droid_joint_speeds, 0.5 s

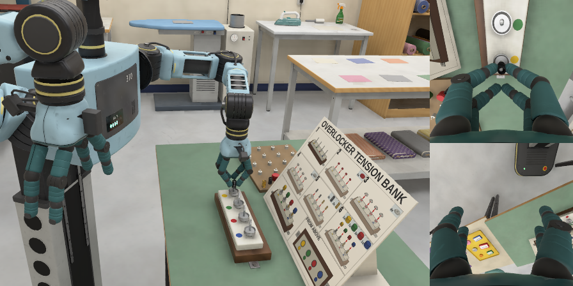R joints 47 128 -18 123 -49 102 106, 260 -398 348, 0 0 -100, 0 100 0, 112, tips 19 -66 131, 19 66 131, -19 66 131, -19 -66 131. L joints 82 47 -91 121 -98 87 -79, 386 131 87, 0 0 -100, -89 -45 1, 8, tips 18 12 131, 19 -12 131, -19 -8 129, -19 8 129. Torso joints 730. Base. Camera 578 -807 660, -23 87 -44, 96 28 5

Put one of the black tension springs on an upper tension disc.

[0.00, 0.00, 0.00, 0.00, 0.00, 0.00, 0.00, 0.00, 0.000, 0.000, 0.000, 0.000, 0.000, 0.000, 0.000, 0.000, 0.000, 0.000, 0.000, 0.000, -0.02, 0.00, -0.02, 0.00, -0.04, -0.02, -0.02, 0.90, 0.000, 0.011, 0.002, 0.000, -0.015, 0.004, 0.000, -0.006, 0.000, 0.000, 0.006, 0.000, 0.000, 0.000, 0.000, 0.000]
